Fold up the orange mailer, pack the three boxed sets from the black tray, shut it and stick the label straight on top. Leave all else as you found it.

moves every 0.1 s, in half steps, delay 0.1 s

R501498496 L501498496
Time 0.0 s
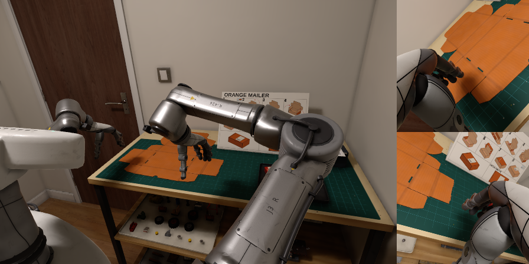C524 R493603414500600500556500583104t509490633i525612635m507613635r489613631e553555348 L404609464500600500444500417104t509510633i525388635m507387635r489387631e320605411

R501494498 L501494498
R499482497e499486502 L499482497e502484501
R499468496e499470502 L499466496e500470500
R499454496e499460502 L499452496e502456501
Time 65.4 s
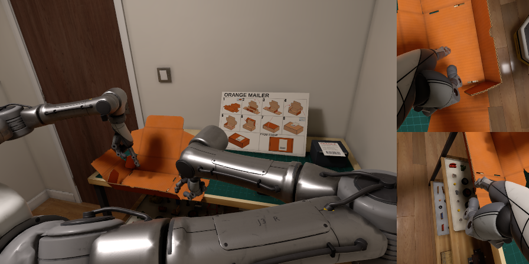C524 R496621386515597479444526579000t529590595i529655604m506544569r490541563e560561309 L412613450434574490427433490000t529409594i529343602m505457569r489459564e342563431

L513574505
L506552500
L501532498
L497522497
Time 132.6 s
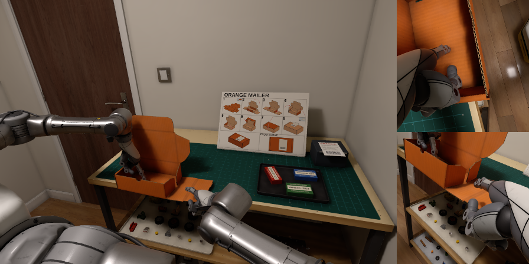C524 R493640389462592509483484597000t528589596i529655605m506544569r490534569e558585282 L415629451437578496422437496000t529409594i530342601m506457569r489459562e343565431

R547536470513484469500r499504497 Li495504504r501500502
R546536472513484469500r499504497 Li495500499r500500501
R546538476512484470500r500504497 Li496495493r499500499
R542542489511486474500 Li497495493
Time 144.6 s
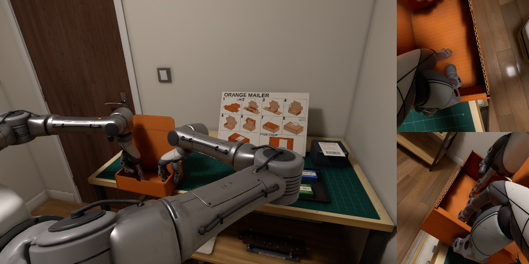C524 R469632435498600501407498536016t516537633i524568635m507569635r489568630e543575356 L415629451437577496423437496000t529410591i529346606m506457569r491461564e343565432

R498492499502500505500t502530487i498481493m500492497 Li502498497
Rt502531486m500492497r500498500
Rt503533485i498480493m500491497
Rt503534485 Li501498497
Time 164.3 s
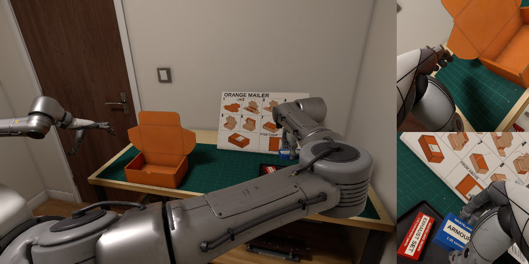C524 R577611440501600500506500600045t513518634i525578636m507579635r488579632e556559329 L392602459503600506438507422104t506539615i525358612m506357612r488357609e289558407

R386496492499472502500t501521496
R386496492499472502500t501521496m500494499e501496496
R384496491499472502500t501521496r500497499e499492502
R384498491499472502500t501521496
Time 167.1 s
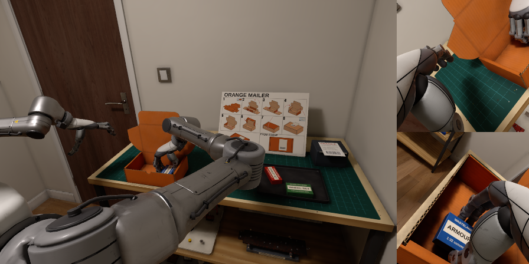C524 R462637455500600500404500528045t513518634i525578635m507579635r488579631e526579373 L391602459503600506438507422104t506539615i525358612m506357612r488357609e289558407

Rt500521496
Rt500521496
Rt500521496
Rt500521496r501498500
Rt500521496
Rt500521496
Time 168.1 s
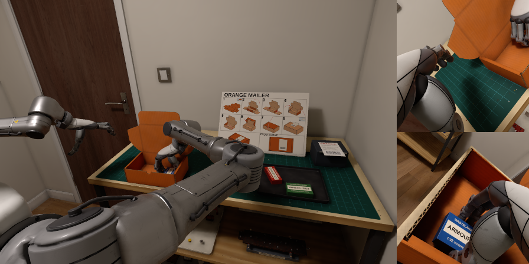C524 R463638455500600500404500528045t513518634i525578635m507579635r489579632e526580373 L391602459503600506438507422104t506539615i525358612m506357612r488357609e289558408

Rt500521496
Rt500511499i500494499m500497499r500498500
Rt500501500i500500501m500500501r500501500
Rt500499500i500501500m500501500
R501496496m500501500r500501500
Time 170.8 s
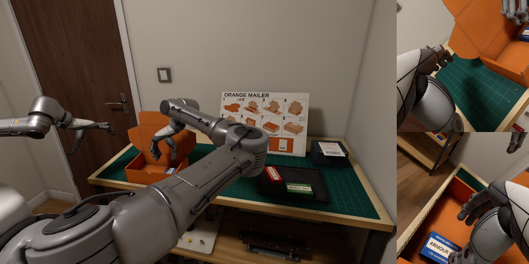C524 R463614452500600500404500529056t513515634i525587635m507587635r489587632e532566369 L391602459503600506438507422104t506539615i525358612m506357612r488357609e289558408

R534470457500526500500t498489500i500511500m500511500r500511500
R533490478499534502500t498489500i500511500m499511500r500511499
R532498488497538501500t498489500i500511500m499511500r500511499
R531500490498538499500i500508500e523486470
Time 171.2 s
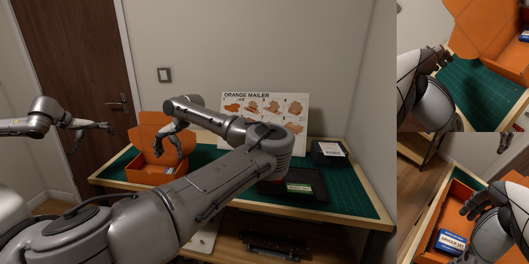C524 R470609445500600500412500548083t511502634i525600636m507601636r489601631e541563360 L391602459503600507438507422104t506539615i525358612m506357612r488357609e289558408

R529500489500536500500m500504500e521484471
R529498489502536501500e521492469
R529498489502538501500
R531498490500538500500
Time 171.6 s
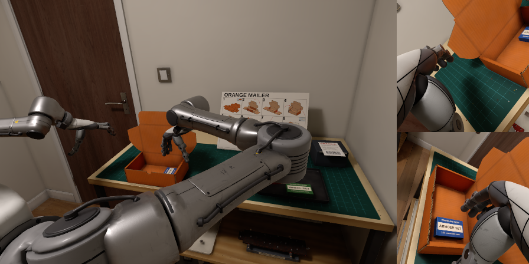C524 R477609443500600500429500570095t510496634i525607636m506606636r489607631e546560353 L391601459503600506438507422104t506539615i525358612m506357612r488357609e289558408

R532502488500538500500
R531500490500536500500
R531500490500536500500
R529500489500538500500
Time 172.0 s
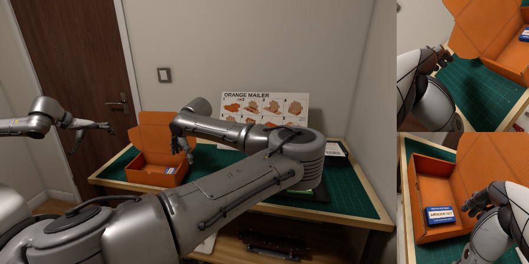C524 R483609441500600500451500587095t510496634i525607636m506606636r489607631e549560347 L391602459503600506438507422104t506539615i525358612m506357612r488357609e289558408

R531500490501538498500
R530500492501536498500
R530498492500536500500
R533500490500538500500
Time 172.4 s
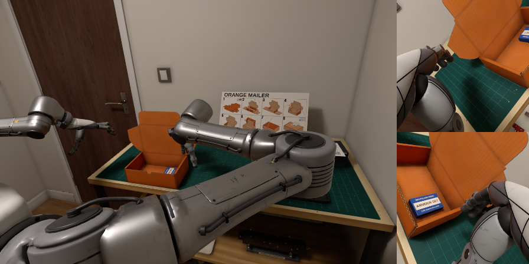C524 R490610440500600500477500597095t510496634i525607636m506606636r489607631e551561343 L391602459503600506438507422104t506539615i525358612m506357612r488357609e289558408

R537500490500538500500
R540500489500536500500
R544502488501536498500
R548504489501538498500e506498489
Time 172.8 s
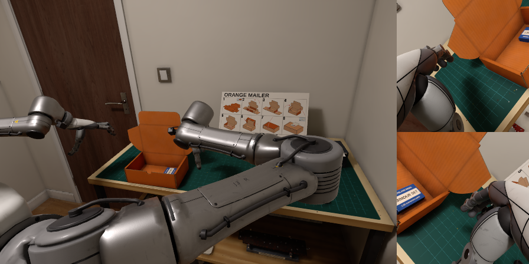C524 R498610438499600500504500600095t510496634i525607636m506606636r489607631e552562340 L391602459503600506438507422104t506539615i525358612m506357612r488357609e289558408

R551504488500538500500
R555502487500536500500
R560504487499536497500
R563504488499538497500
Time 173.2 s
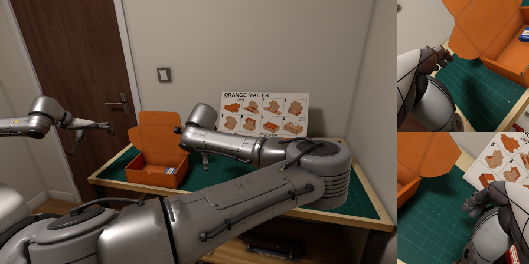C524 R510611435499600500532500595095t510496634i525607636m506606636r489607631e554561337 L391602459503600506438507422104t506539615i525358612m506357612r488357609e289558408

R564506486500538500500
R564506486500538500500
R567506485501538498500
R569506486499538497500e502496494
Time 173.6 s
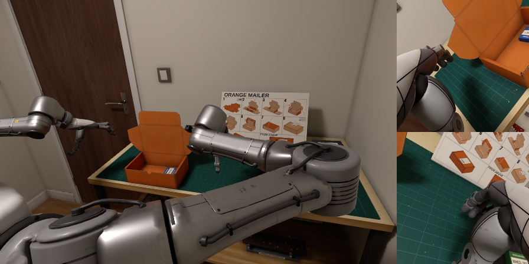C524 R524612433499600500557500582095t510496634i525607636m506606636r489607631e555562333 L391602459503600506438507422104t506539615i525358612m506357612r488357609e289558408

R566506487498536499500
R566504487500536500500
R567504485501538498500
R569506486501538498500
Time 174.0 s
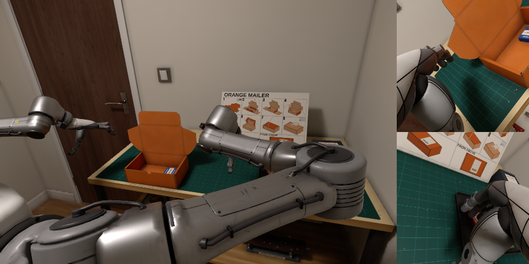C524 R538614430499600500578501563095t510496634i525607636m506606636r489607631e556562331 L391602459503600507438507422104t506539615i525358612m506357612r488357609e289558408

R567506485501538498500
R567506485498536499500
R566506487498536499500
R566506487501538498500e499500508
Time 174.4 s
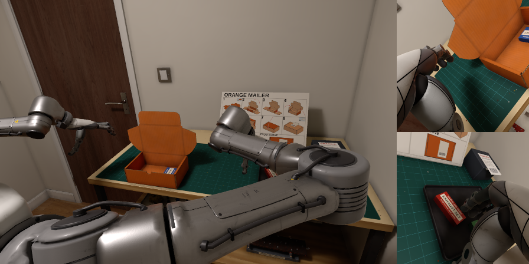C524 R553616428499600500592501539095t510496634i525607636m506606636r489607631e556563331 L391602459503600507438507422104t506539615i525358612m506357612r488357609e289558408

R567504485501538498500
R567502483501538498500
R567506483501538498500
R567506485501538498500
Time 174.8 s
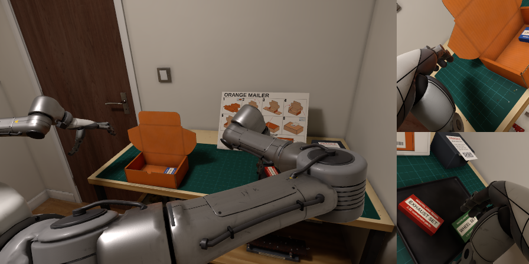C524 R568617425499600500599501512095t510496634i525607636m506606636r489607631e556563332 L391602459503600507438507422104t506539615i525358612m506357612r488357609e289558408

R567506485498536499500
R567506485498536499500
R567504485501538498500
R551502488501530498500
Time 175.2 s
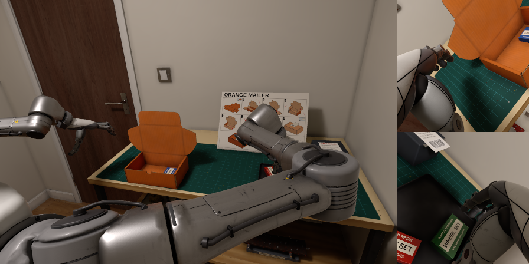C524 R582619422499600499599501484095t510496634i525607636m506606636r489607631e554566336 L392602459503600507438507422104t506539615i525358612m506357612r488357609e289558408

R523500493
hold
hold
R497496497501500498500
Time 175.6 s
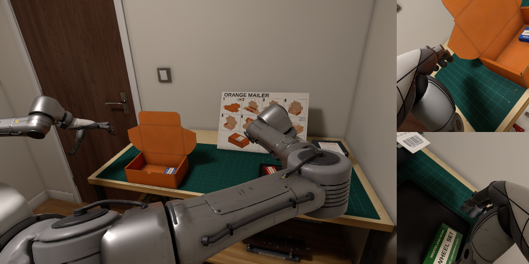C524 R587619421499600500597501475095t510496634i525607636m506606636r489607631e554566337 L392602459503600507438507422104t506539615i525358612m506357612r488357609e289558408

hold
R500516500500498500500e497504509
R499546502500496500500e495518507
R497562501500494500500e496526505
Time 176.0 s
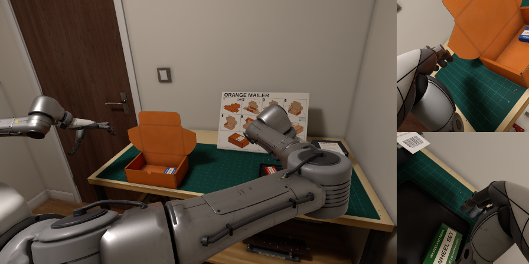C524 R587622421500600500597500476095t510496634i525607636m506606636r489607631e554567337 L391601459503600507438507422104t506539615i525358612m506357612r488357609e289558408

R498560499
R499550497
R499546497
R499534497
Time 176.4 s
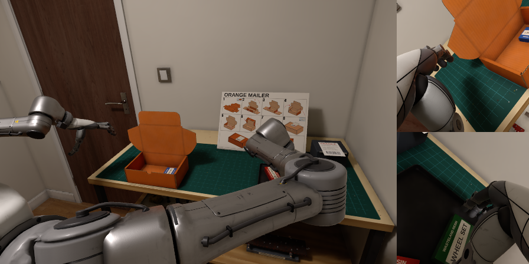C524 R587635421500600499597500478095t510496634i525607636m506606636r489607631e553573338 L392602459503600507438507422104t506539615i525358612m506357612r488357609e289558408

R498516499
hold
hold
hold
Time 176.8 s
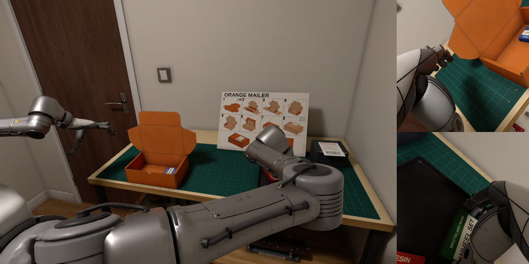C524 R587638421500600500597500478095t510496634i525607636m506606635r489607631e553574338 L391602459503600507438507422104t506539615i525358612m506357612r488357609e289558408

Rt500502500i500497500m500497500r500495500
Rt501503500i500496500m500495500r500494500
Ri500496500r500494500
Rt501503500i500496500m500495500r500494500
Rt501503500i500496500m500494501r500494500
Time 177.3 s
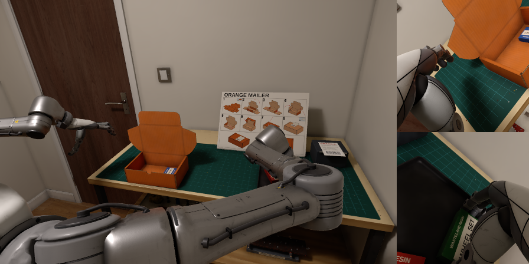C524 R587638421500600500597500478088t510499634i525602636m506604635r489600631e553574338 L392602459503600506438507422104t506539615i525358612m506357612r488357609e289558408

Rt501503500i500496500r500494500
Rt500499500i500496500m500495501r500499501
Ri500496500m500495500
Rt500499500i500501500
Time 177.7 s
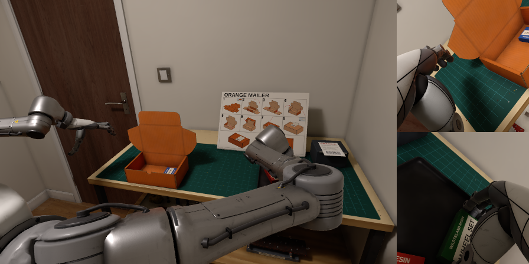C524 R588638421500600500597499478085t510498634i525598636m506601635r489598632e553574338 L391602459503600507438507422104t506539615i525358612m506357612r488357609e289558408

Ri500501500m500495500
Rm500495500r500501500
hold
Rm500495500
Rt500504500i500499500m500499500
Rt500512501i499494500m500497500
Rt501520501i499490500m500495500r500498500
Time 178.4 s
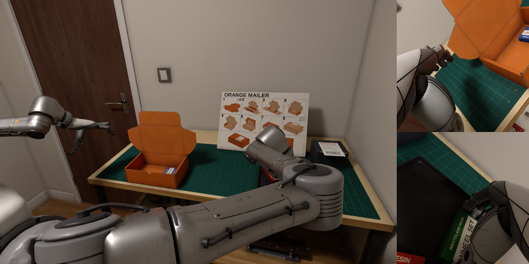C524 R587638421500600500597500478082t510500634i525597635m506598635r489598632e553574338 L391602459503600507438507422104t506539615i525358612m506357612r488357609e289558408

Rt500521501i499489500m500493500
Rt500521500i499488500m500491500
Rt500520500i499487500r500498500
Rt500520500m500491500
Rt500520500
R499476497t500520500i500488500r500497500
R499434497t500520500
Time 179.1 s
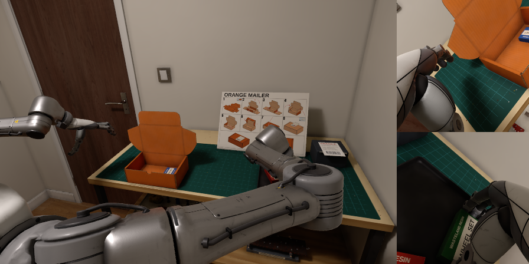C524 R587637421500600499598500478079t511501634i525597635m506597635r489597632e553573338 L392602459503600506438507422104t506539615i525358612m506357612r488357609e289558408

R494400500502498501500t499520500
R485390499500496500500t499521500e502450501 Le505502504
R463406504500490500500t499521500e502456501
R432434512500482500500t499521500e499468502
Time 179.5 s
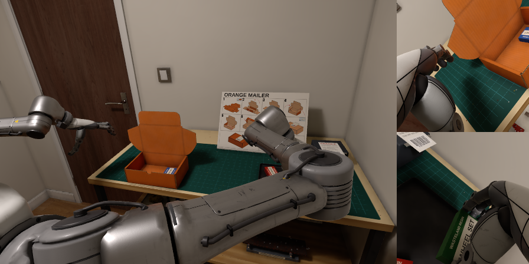C524 R584616422500600501598500481079t510501634i525596635m506597635r489597632e554564336 L392601459503600507438507422104t506539615i525358612m506357612r488357609e289558408

R409462517498476499500t499521500
R398480519497472501500t499521500
R392494519499470502500t499521500
R391498521499470502500t499521500
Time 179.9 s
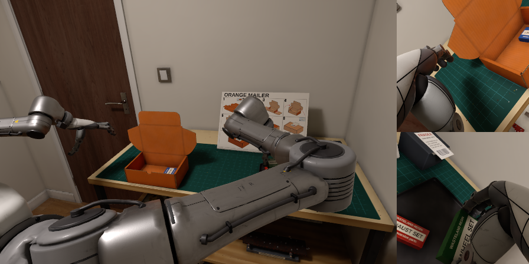C524 R564611426501600500600499501079t510501634i525596635m506597635r489597632e554562337 L391602459503600506438507422104t506539615i525358612m506357612r488357609e289558408

R391496521499470502500t499521500e488502528
R392496519499472502500t499521500e487504531
R392496519499472502500t499521500e486504535
R392498519499470502500t499521500e482506538
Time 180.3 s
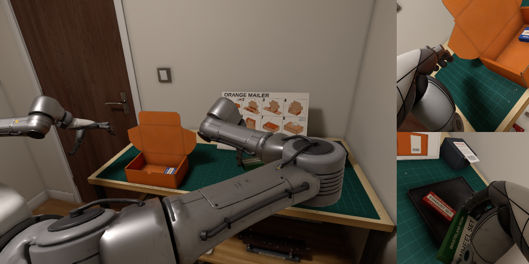C524 R541611431501600500598499522079t510501634i525596635m506597635r489597632e551562342 L391602459503600506438507422104t506539615i525358612m506357612r488357609e289558408

R392496519499470502500t499521500e481506542
R392496519500470500500t499521500e477508547
R393496520500472500500t499521500e472506550
R393498520499472502500t499521500
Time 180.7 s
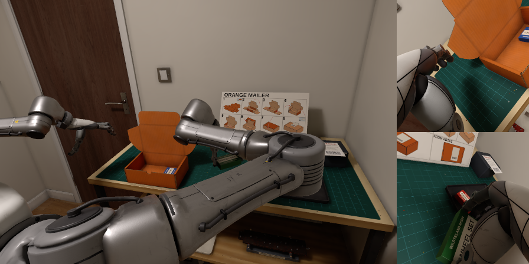C524 R518610435501600500591499543079t510501634i525596635m506597635r489597632e547563351 L391602459503600506438507422104t506539615i525358612m506357612r488357609e289558408

R395496521499470502500t499521500
R397498521499470502500t498521500
R397498523501470503500t498521500
R394500525502470501500t498521500e456502553
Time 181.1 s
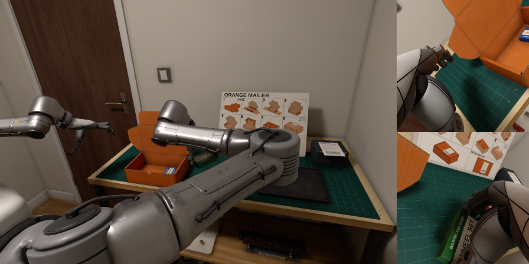C524 R496610440500600500579500561079t510501634i525596635m506597635r489597632e539565362 L391602459503600507438507422104t506539615i525358612m506357612r488357609e289558408

R396502525500470500500t498521500
R397500528499468502500t498521500
R399502528501468503500t498521500
R399502528502470501500t498521500
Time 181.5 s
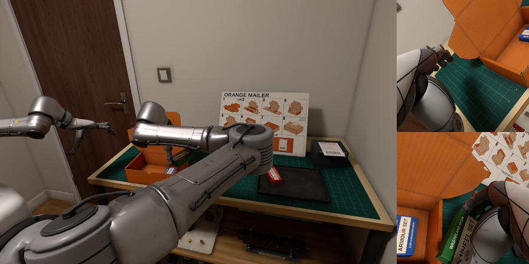C524 R473611447500600499563500578079t510501634i525596635m506597635r489597632e529566373 L391602459503600506438507422104t506539615i525358612m506357612r488357609e289558408

R399502528502470501500t498521500e441502547
R399502528501470503500t498521500e440500545
R400502526501470503500t498521500e439502542
R400504526502470501500t498521500e438508538
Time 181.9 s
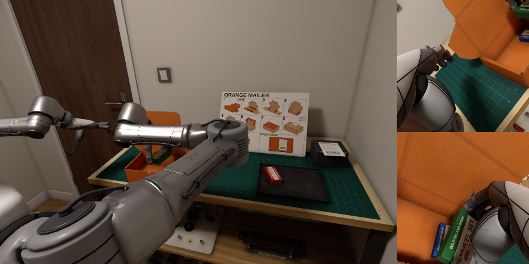C524 R451612453501600499544500590079t510501634i525596635m506597635r489597632e516566382 L391602459503600506438507422104t506539615i525358612m506357612r488357609e289558408

R408512527502472501500t498521500e439512534
R424528529501476503500t498521500m500492499e448516527
R450548527501484503500t498521500
R477562524t498521500
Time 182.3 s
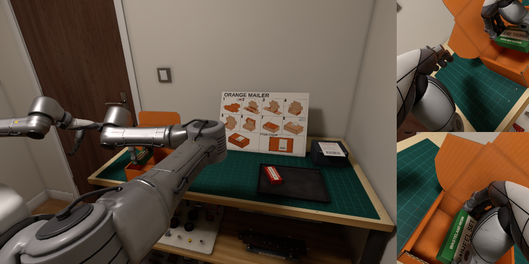C524 R434618460501600499528501596079t510501634i525596635m506596635r489597632e504569389 L391602459503600507438507422104t506539615i525358612m506357612r488357609e289558408

R493572519502498501500t498521500
R500572517t498521500
R502590511t501526501i499490500m500494500r500498500
R505604510t502530501r500498500
